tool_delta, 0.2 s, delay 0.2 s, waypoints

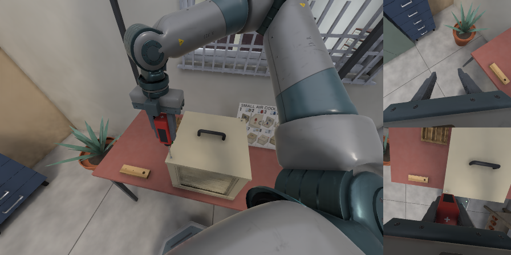R -87 330 283, 0 100 0, 98 0 -21, 42. L -619 404 52, -33 91 26, 61 0 80, 69. Base. Camera 777, 0 72 69, 100 0 0

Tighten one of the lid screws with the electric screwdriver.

R499500512500500500490 L500500500500500501500 B500501500
